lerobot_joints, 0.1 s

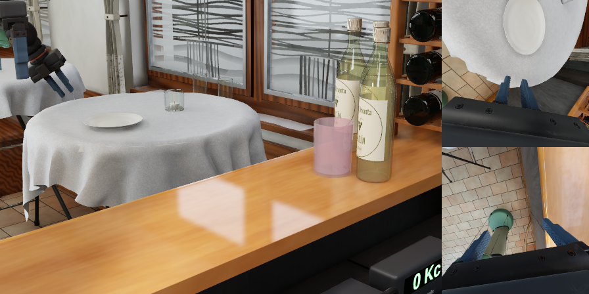R joints 7 110 16 131 -60 93 -136, 477 -429 1447, 0 0 -100, 0 -100 0, 110. L joints 100 48 -102 101 -105 58 -71, 902 203 1252, 50 -18 -84, 62 -60 50, 22. Torso joints 867. Camera 36 -1532 1629, 62 73 -29, 76 -66 -1
{"right_j1.pos": 6.8, "right_j2.pos": 110.1, "right_j3.pos": 15.7, "right_j4.pos": 131.1, "right_j5.pos": -60.3, "right_j6.pos": 92.7, "right_j7.pos": -136.5, "right_grip.pos": 100, "left_j1.pos": 100.0, "left_j2.pos": 47.6, "left_j3.pos": -101.7, "left_j4.pos": 101.4, "left_j5.pos": -104.6, "left_j6.pos": 57.8, "left_j7.pos": -70.9, "left_grip.pos": 20, "t1.pos": 867.4}

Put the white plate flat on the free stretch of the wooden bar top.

{"right_j1.pos": 6.8, "right_j2.pos": 110.1, "right_j3.pos": 15.7, "right_j4.pos": 131.1, "right_j5.pos": -60.3, "right_j6.pos": 92.7, "right_j7.pos": -136.5, "right_grip.pos": 100, "left_j1.pos": 98.7, "left_j2.pos": 48.8, "left_j3.pos": -102.5, "left_j4.pos": 102.5, "left_j5.pos": -112.3, "left_j6.pos": 54.5, "left_j7.pos": -59.4, "left_grip.pos": 20, "t1.pos": 867.2}
